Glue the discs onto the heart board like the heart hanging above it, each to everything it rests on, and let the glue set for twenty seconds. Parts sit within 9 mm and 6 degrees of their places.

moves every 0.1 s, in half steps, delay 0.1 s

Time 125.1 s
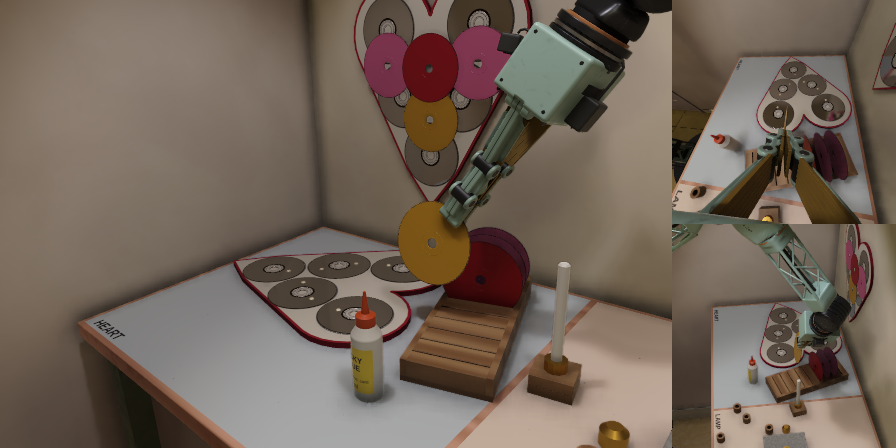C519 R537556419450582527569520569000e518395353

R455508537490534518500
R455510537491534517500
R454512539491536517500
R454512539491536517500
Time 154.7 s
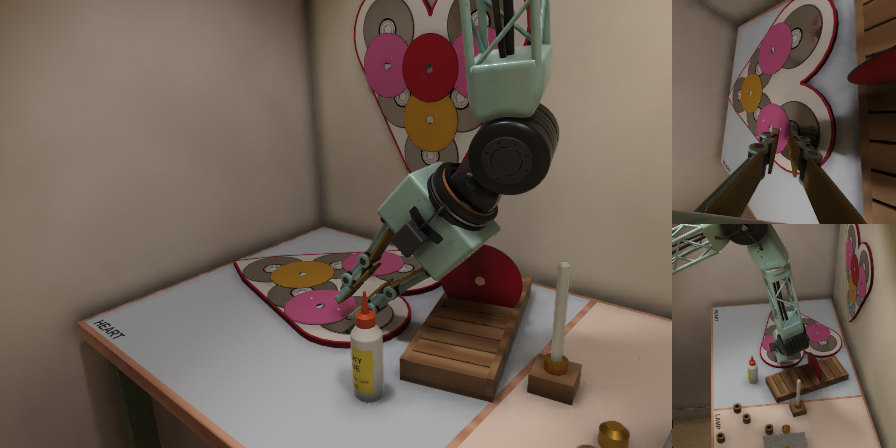C519 R502592428447573542557568454020e521417371

R447492543
R430498557
R427506557
R450510540
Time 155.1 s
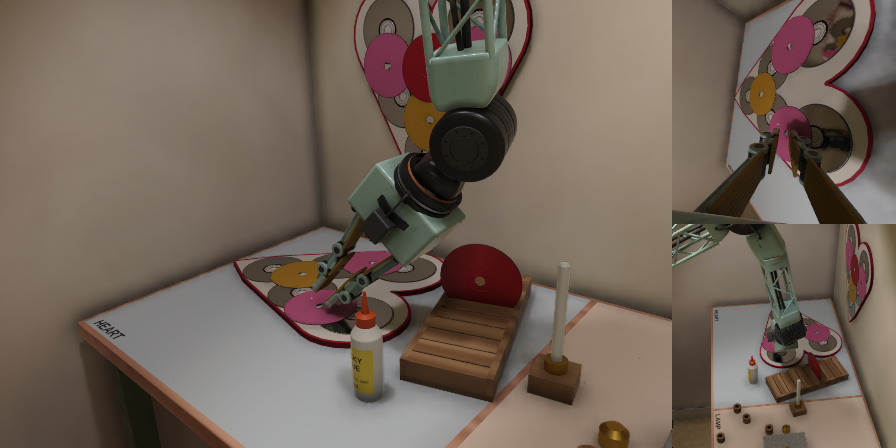C519 R491590437447574542558567454020e514414377

R478512518
R503512500
R510512493
R507510496
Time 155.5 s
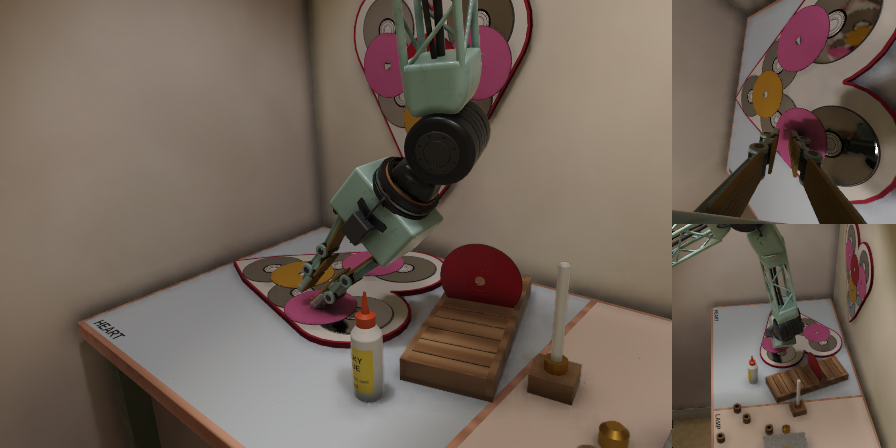C519 R487593440447574542558567454020e510416382

hold
hold
hold
R497488503
R496474501501500499500
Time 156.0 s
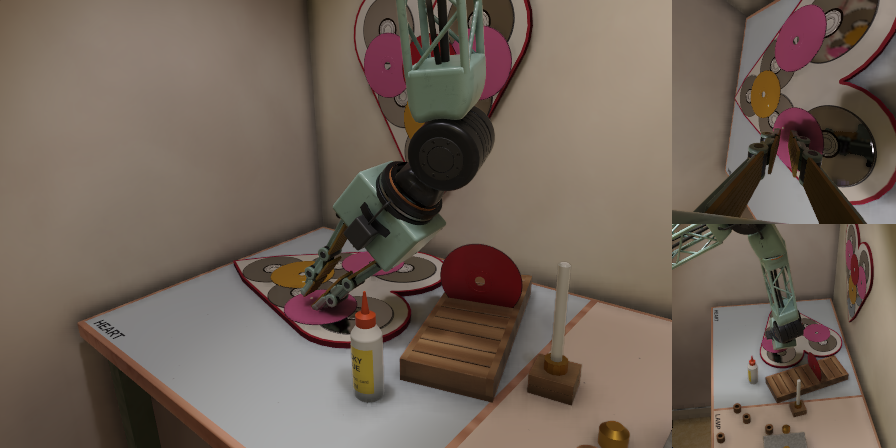C519 R487594440447574542557568454020e511417382

R503464486510498490500
R513464465517496483500
R522462448524496479500
R527460441527494476500
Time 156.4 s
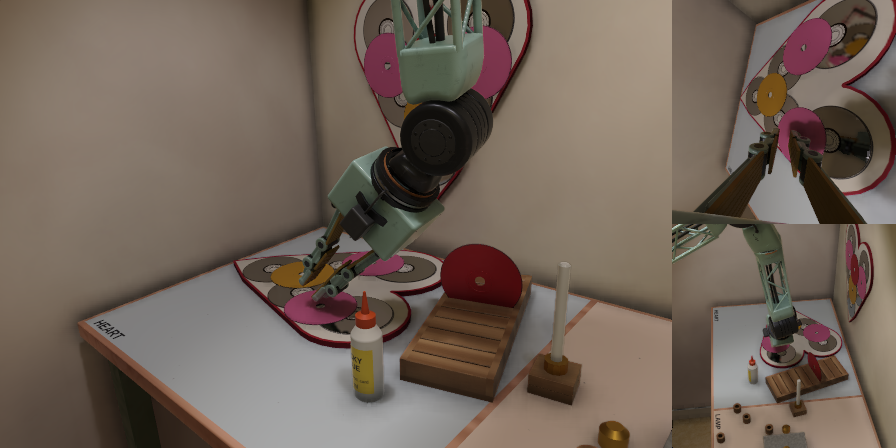C519 R488588437451574546562567459020e510410378

R528462437527494476500
R528464437527494476540
R530466435526494478540
R528468434524492476540
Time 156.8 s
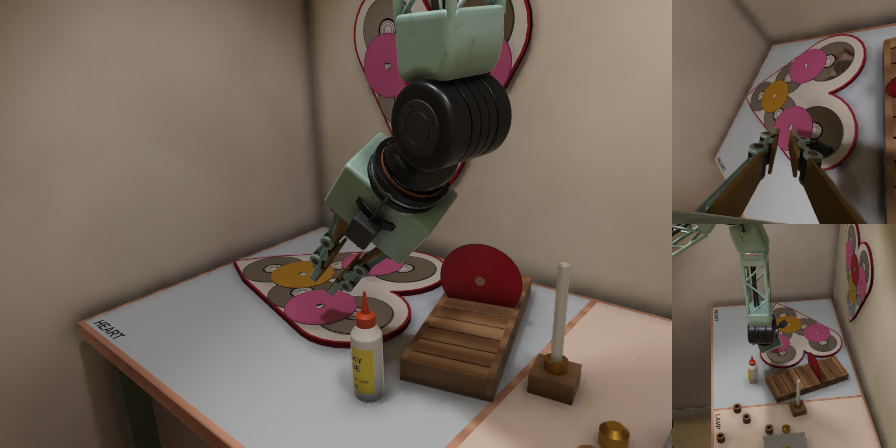C519 R494579424463571560575561474021e515402365

R528470434526492475540
R527472433527494476533
R528474428527494476500
R527478427527492476500
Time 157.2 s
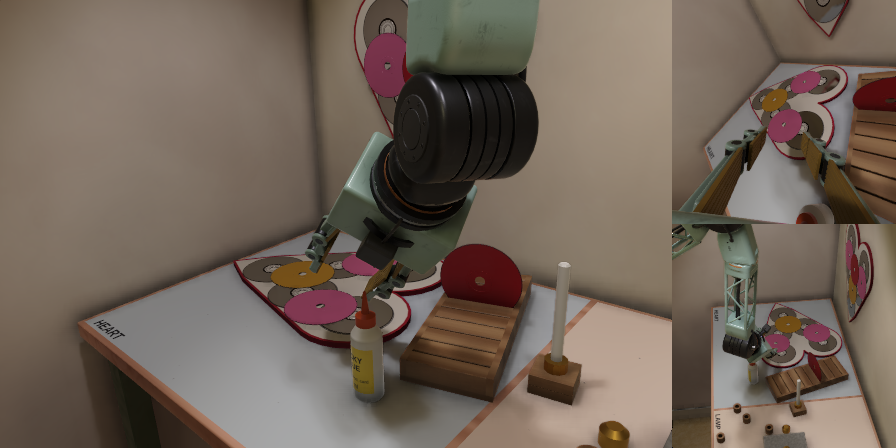C519 R500573410472565571586550488076e524400350

R524484427527492476500
R523488425529494478500
R518494424529494478500
R513500424529492478500
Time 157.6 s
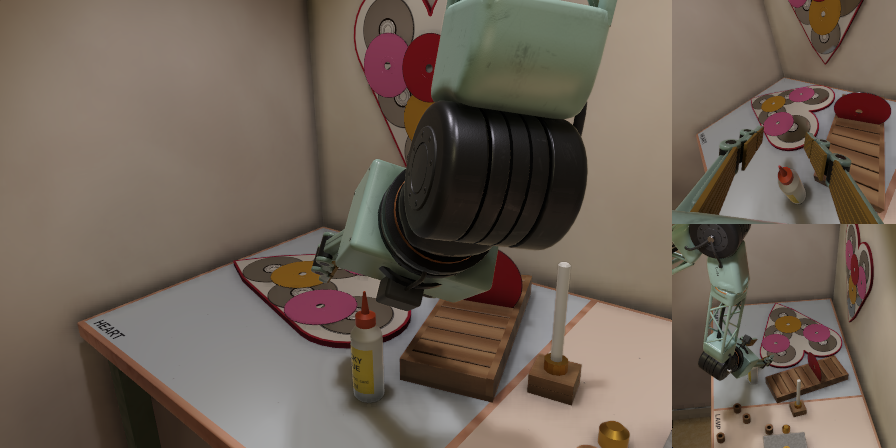C519 R505569395480554582594535499080e538406333

R504510424529492478500
R497520425529492478500
R496530432529494478500
R497536442529494478500
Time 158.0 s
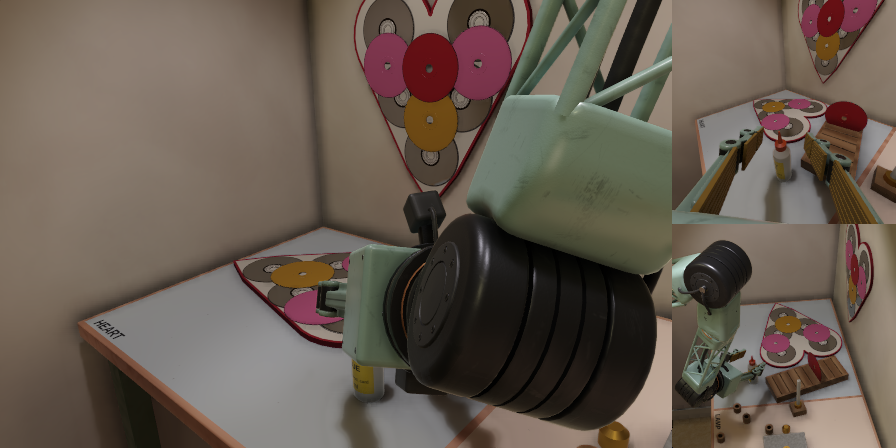C519 R507570379485541590598517509080e555423311

R498536458524494482500
R501528472517494486500
R499514487
R499506496503498497500
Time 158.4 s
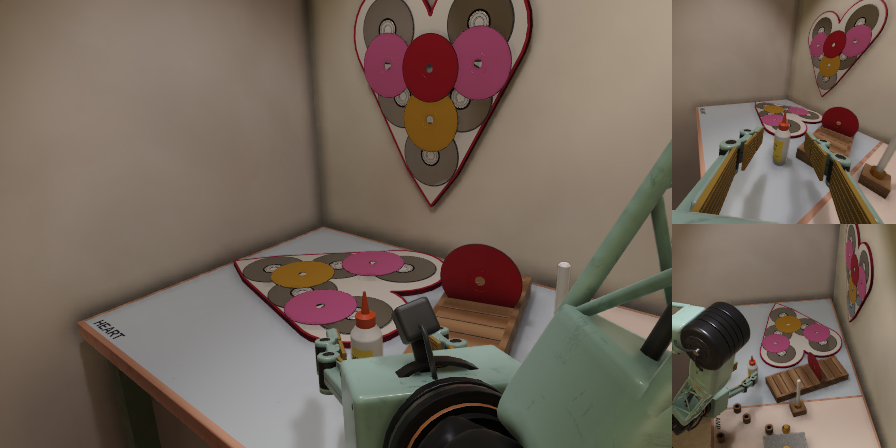C519 R506577369487527595599501513080e567447294

hold
hold
R497514528
R492530558
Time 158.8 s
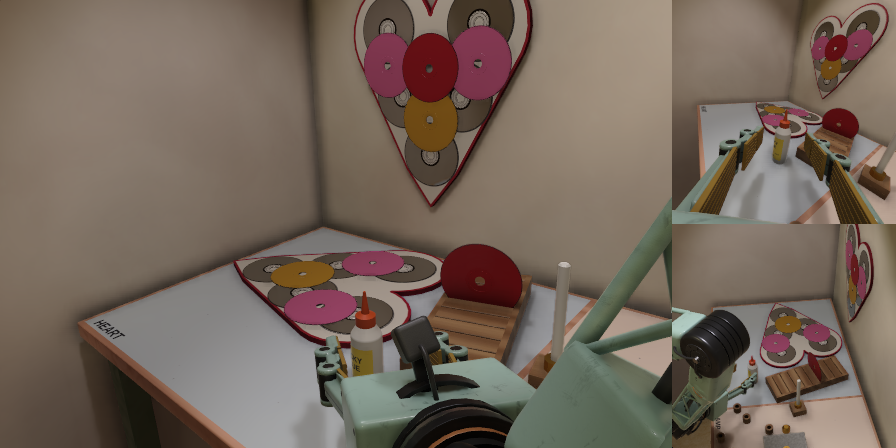C519 R506577369487526596599500514080e568449293

R489542575
R490536568500500500460
R493526548500502500460
R495516530500502500460
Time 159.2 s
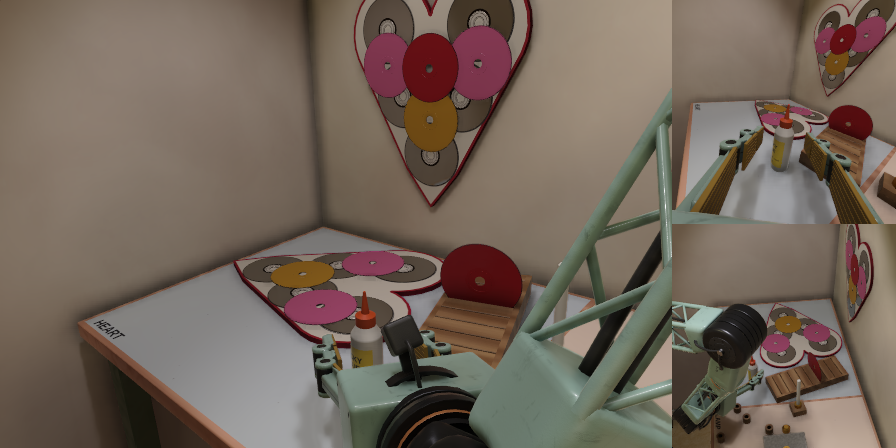C519 R505584381485526596599500515080e567456311

R497506508500502500460
R500502503499502499460
R500500500499502499473
hold
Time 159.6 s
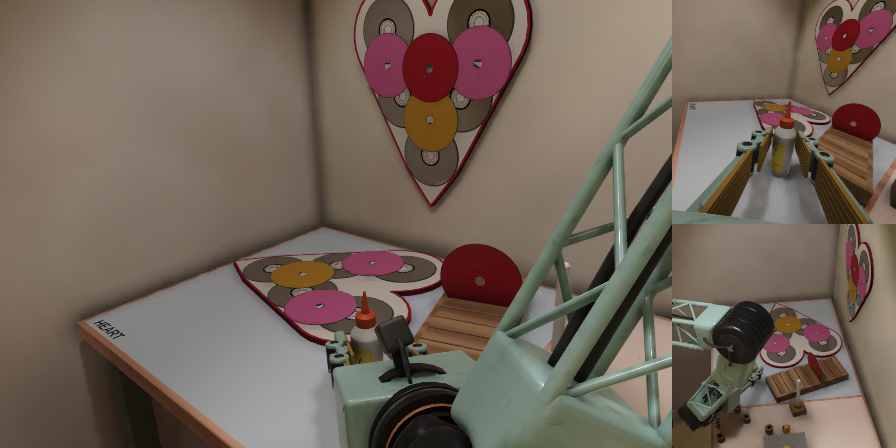C519 R504586385486526596599500515039e566459317

R500500500
hold
hold
R500484500
R500468500499500499500
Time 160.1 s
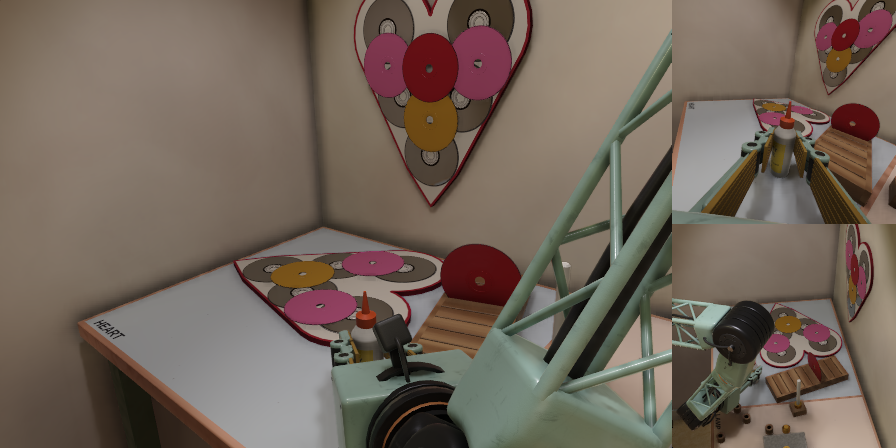C519 R504586385486526596599500514035e566458317

R496452507492498489500
R493448518485496476500
R497454531481496469500
R506462541481496466500
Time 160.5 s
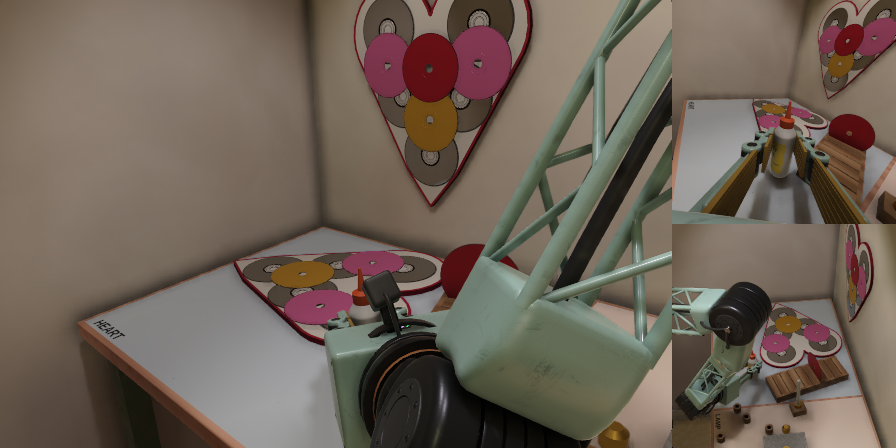C519 R503578387488532594598492516035e561444321

R516476548481496466500
R522486551479496467500
R522494551479498467500
R519500551481498466500
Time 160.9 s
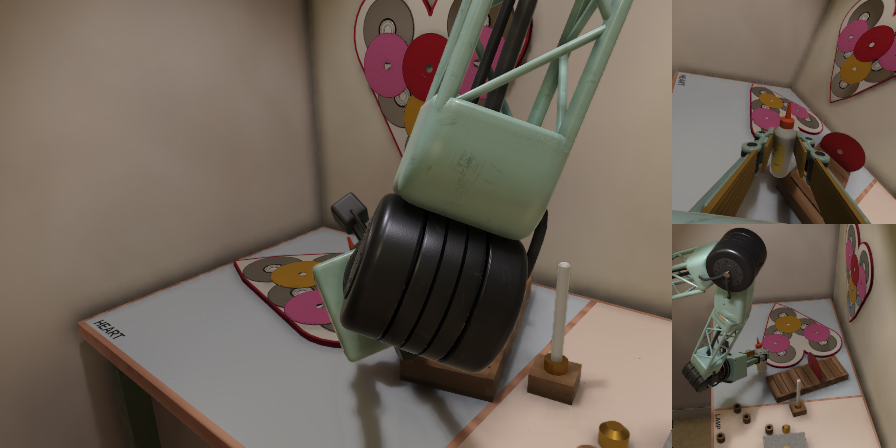C519 R506572396494547588593471522035e545421337

R516502548481498466500
R512504547479498464500
R508504543478498466500
R503506541478500466500
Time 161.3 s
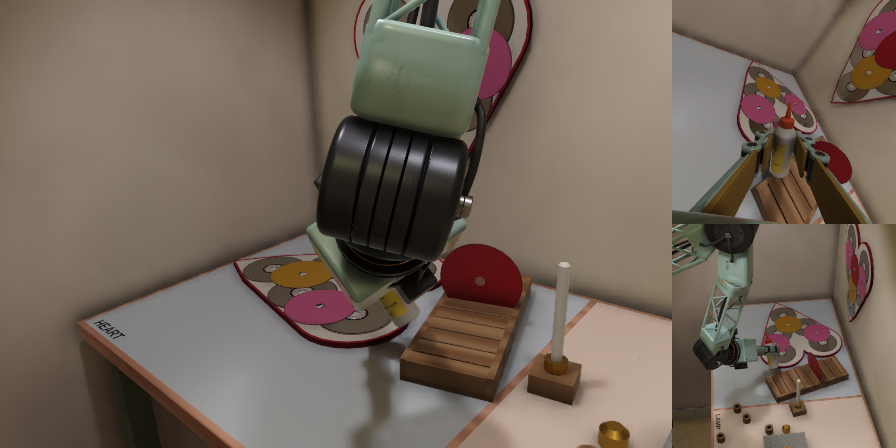C519 R510573406503558581584454530035e529408352

R502506537479500464500
R499506537479500464500
R499506537479498464500
R498508535478498466500
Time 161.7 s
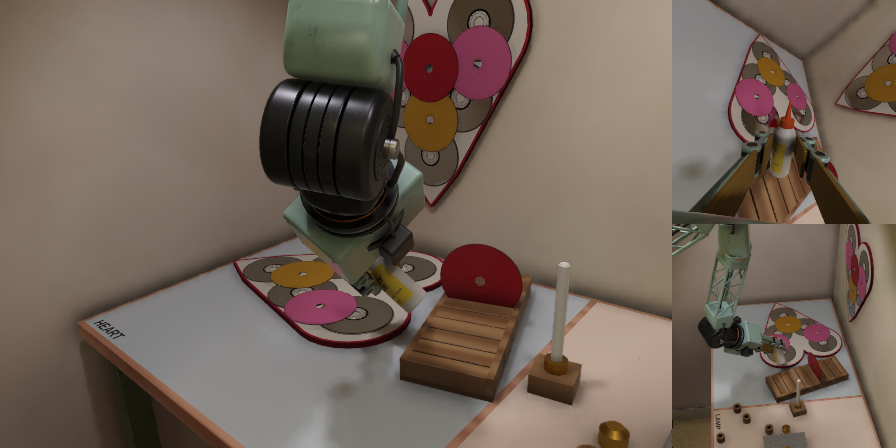C519 R510574414517566573570440539035e512401367

R497508534478498466500
R495508532479500464500
R495508532479500464500
R497508534479500464500
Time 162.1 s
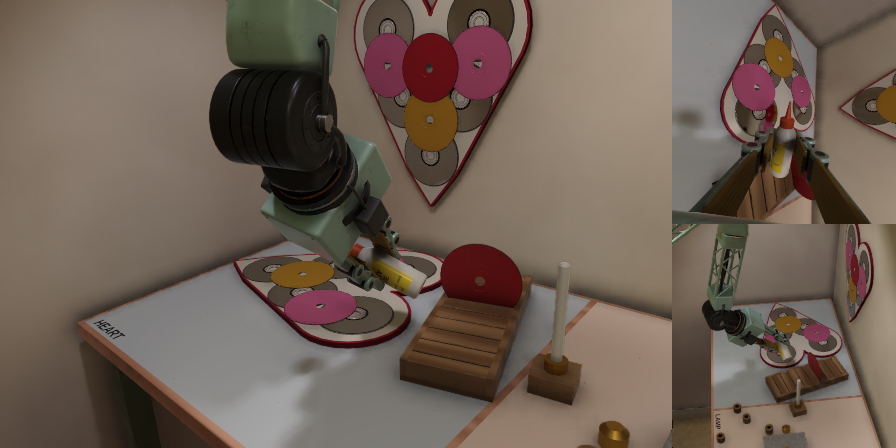C519 R510575421531571564553432550035e495399381

R497508534479498464500
R495508532479498464500
R495510532479498464500
R494510534481498463500
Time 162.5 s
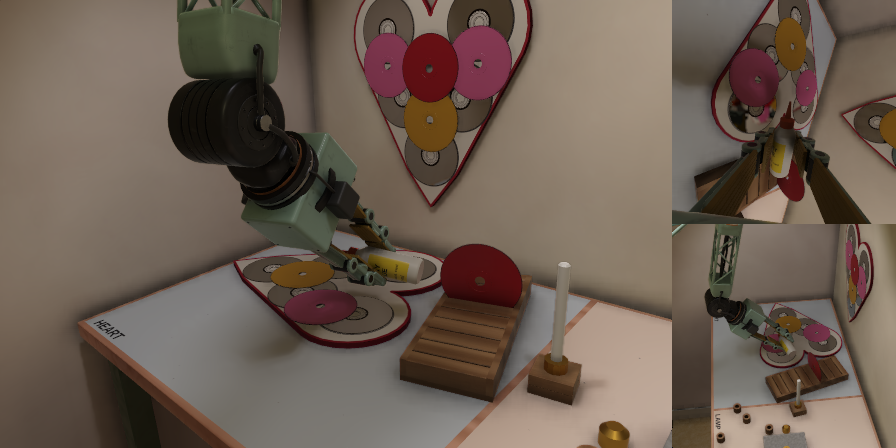C519 R509577428546570555535429561035e477401394

R495510532481498463500
R495510532482498464500
R494510531481500466500
R494512531479498464500
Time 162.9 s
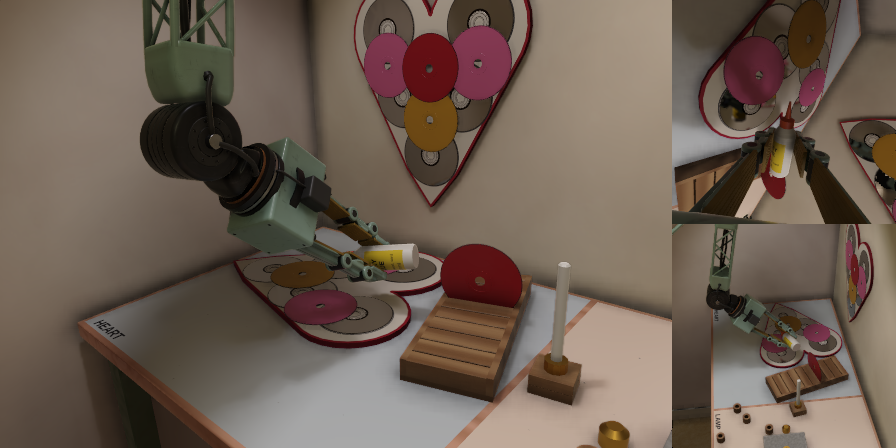C519 R508578435561564548516432571035e462407407

R492512530479498464500
R494514531481498463500
R494514531481498463500
R494516528482496464500
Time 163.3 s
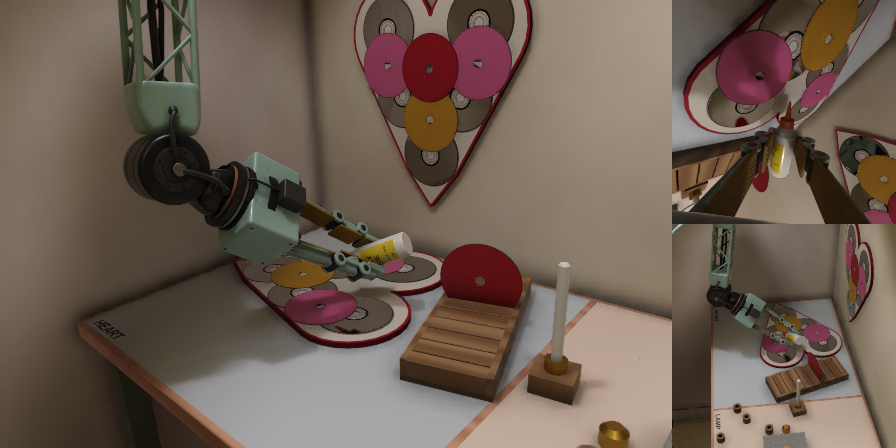C519 R507581441574554541499441581035e447417417

R495516521485496470500
R497514514489498477500
R500508508
R500504503497500494500
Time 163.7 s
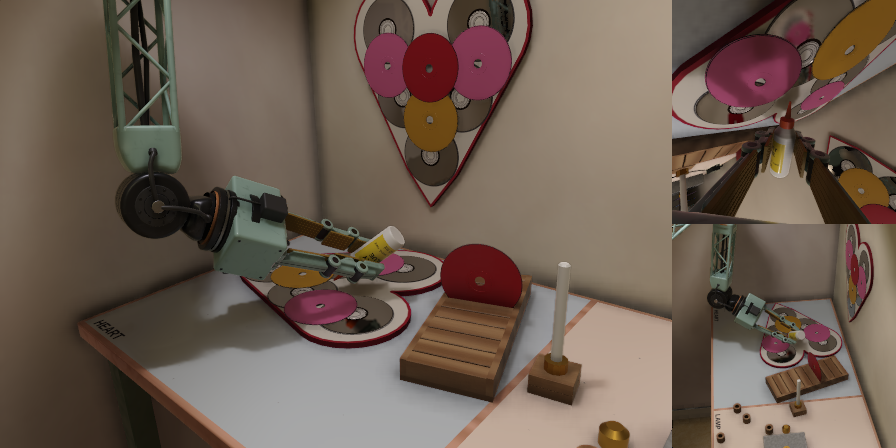C519 R506583446583542537486452587035e438430425

hold
R500500500500498500500
hold
hold
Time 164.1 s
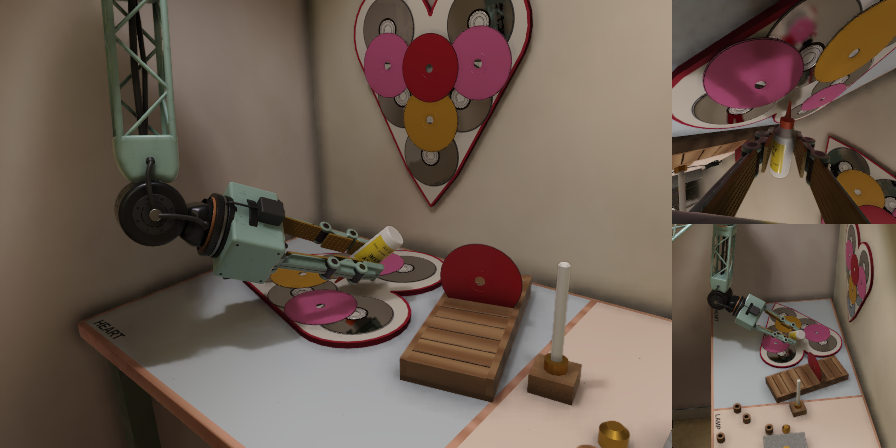C519 R506584446584541537485453587035e437432426

R500514500
R500524500
R500524500
R500512500
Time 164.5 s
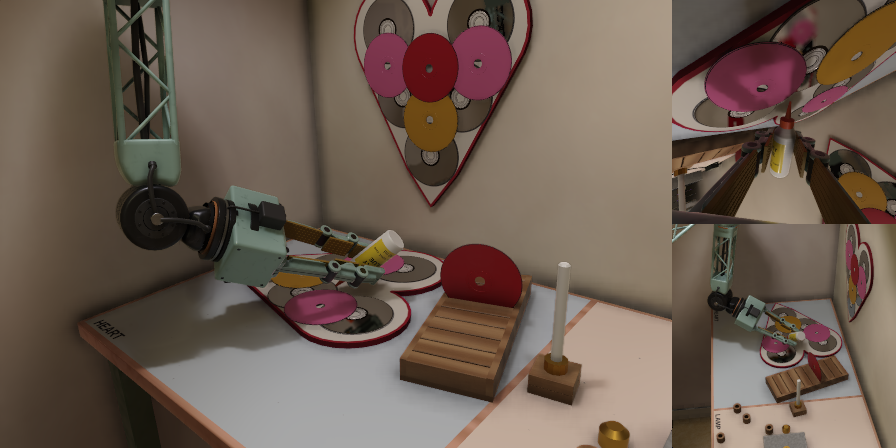C519 R506586446583541537484453587035e437434427

hold
R500500500
hold
hold
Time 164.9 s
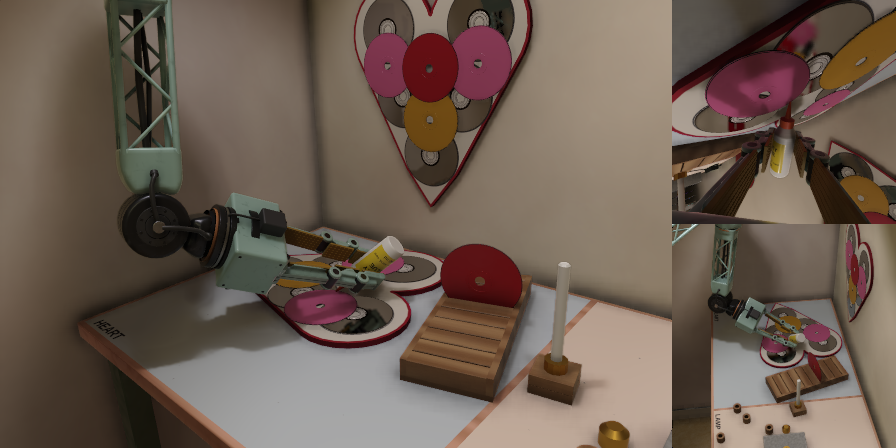C519 R506588446583541537484453587035e437436428

R500500500
R500502500
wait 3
R500492503
R498484510
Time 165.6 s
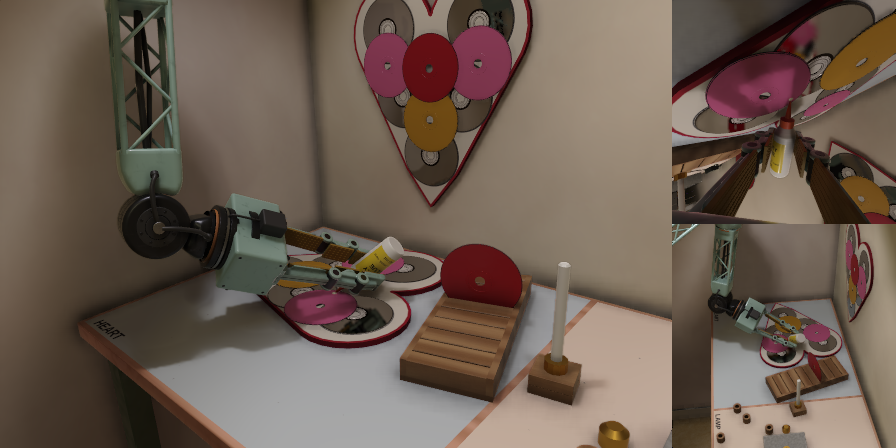C519 R506588446583541537484453587035e437436428

R489482532
R483486558
R477498572
R479506570
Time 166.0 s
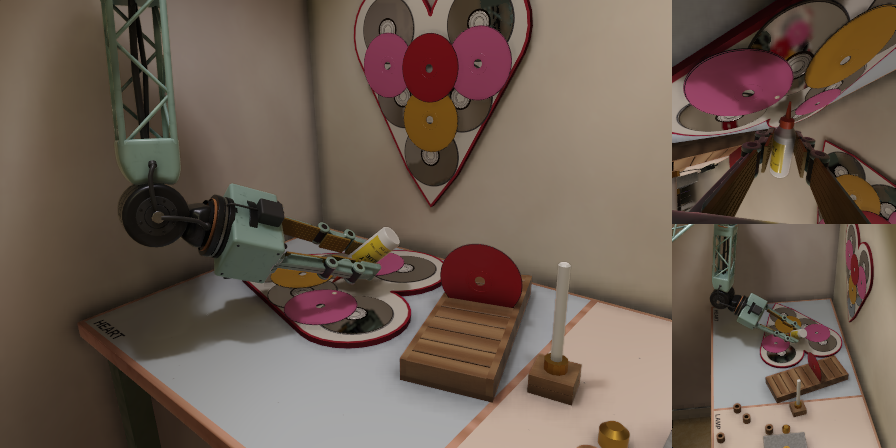C519 R504585452584541537484453587035e434433427

R486512546
R494514520
R499510504
R500506500
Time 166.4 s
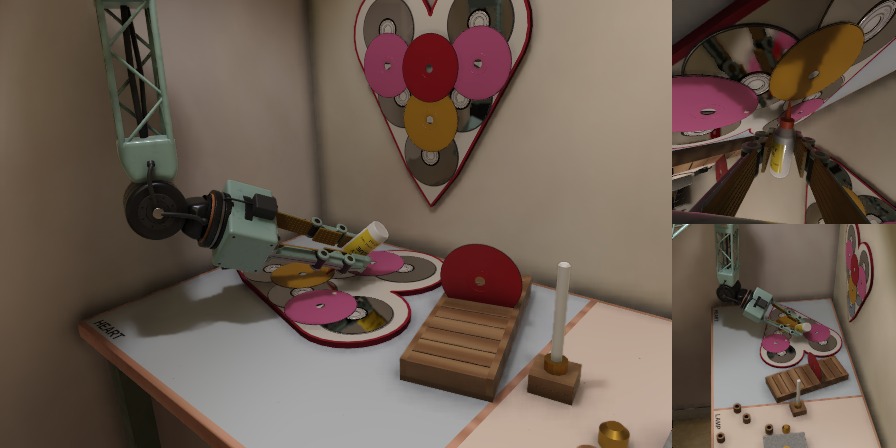C519 R501587463584541536485453587035e430435429

R501504499
hold
hold
hold
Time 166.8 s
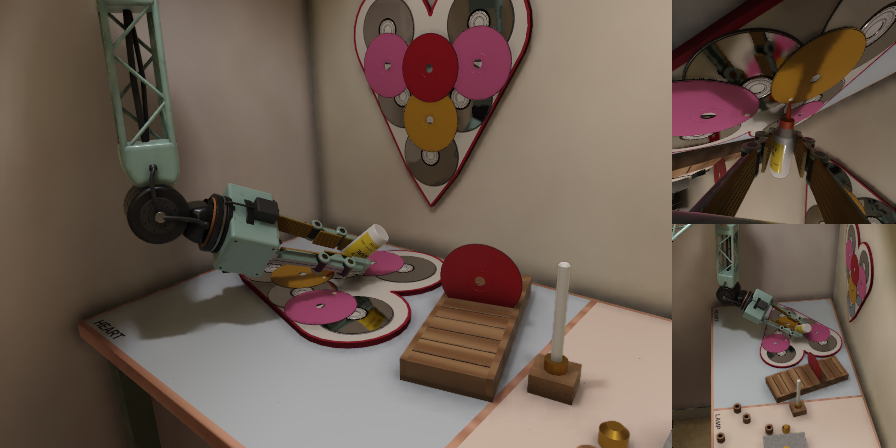C519 R501588463583541537484453587035e430436429

R503492500
R510484502
R534482509
R559486515
R573498518
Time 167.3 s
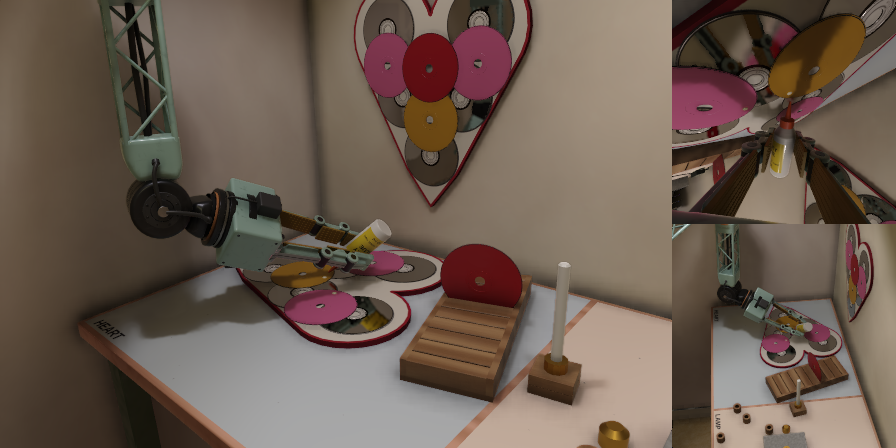C519 R504586463584541537484453587035e433434428

R568506518
R545512512
R521512505
R504508501
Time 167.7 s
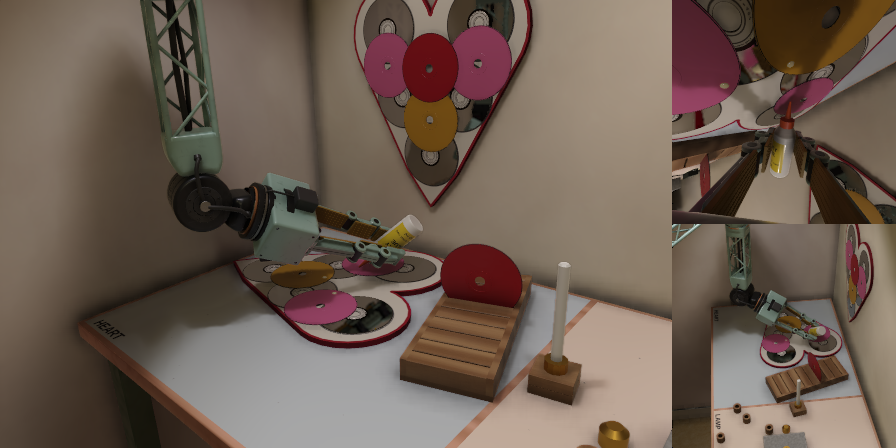C519 R517587467584541536485453587035e444434426

R500508500
hold
hold
hold
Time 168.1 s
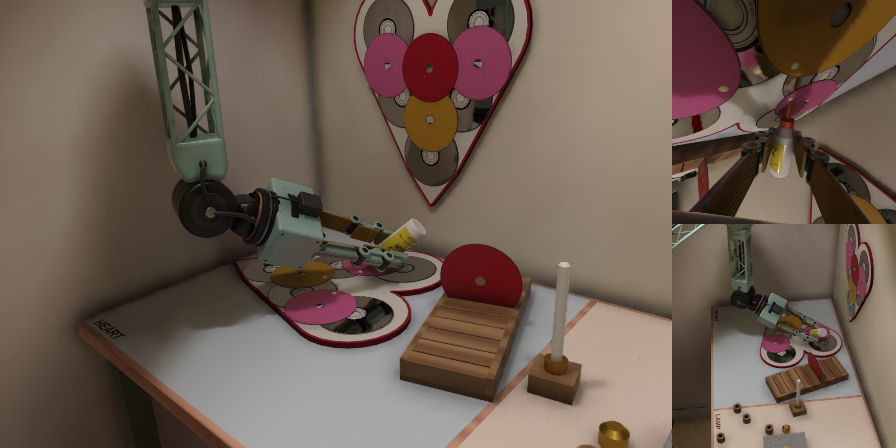C519 R518588467584541537484453587035e445436427

R500486500
R500474497501500501500
R495470483508502514500
R492476469515504527500
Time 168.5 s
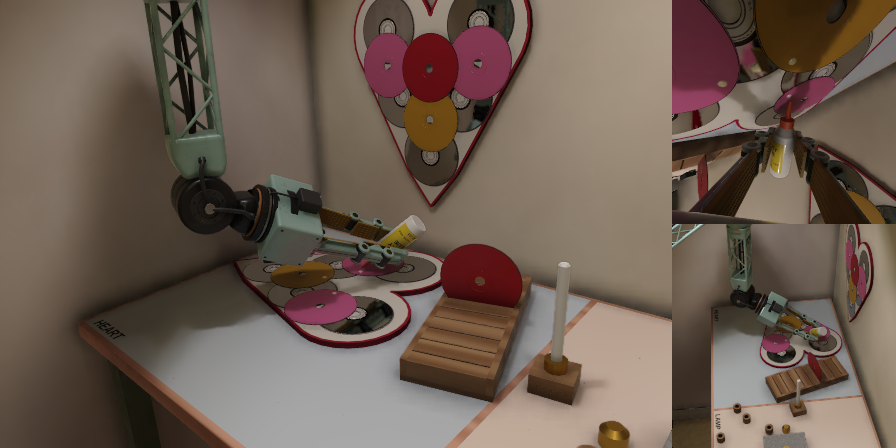C519 R518586467583541537484453587035e445434426

R491480456519504534500
R491484453519504537500
R490486452519504537500
R490486452519504537500
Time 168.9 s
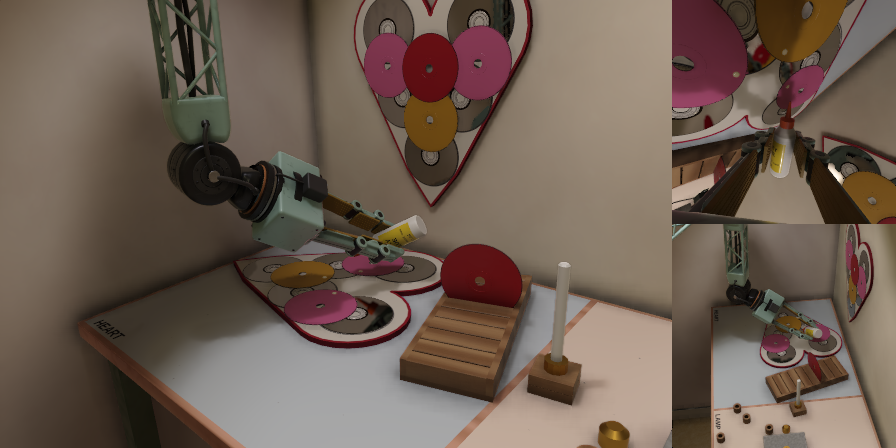C519 R516581459575552541498440580035e451419418

R488488450519504537500
R490490449519504537500
R490490449519504537500
R491488447519502537500
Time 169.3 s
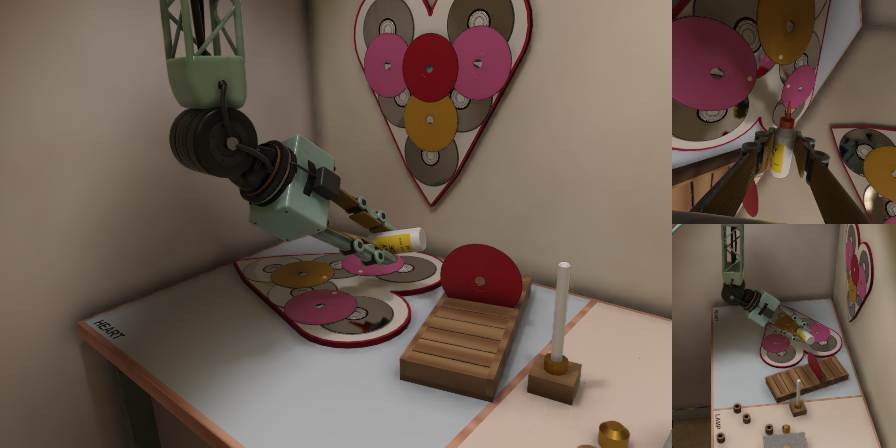C519 R513579449562563547517431570035e460407407

R491490447519502537500
R493490446519502537500
R493492446519502537500
R495492446521502536500
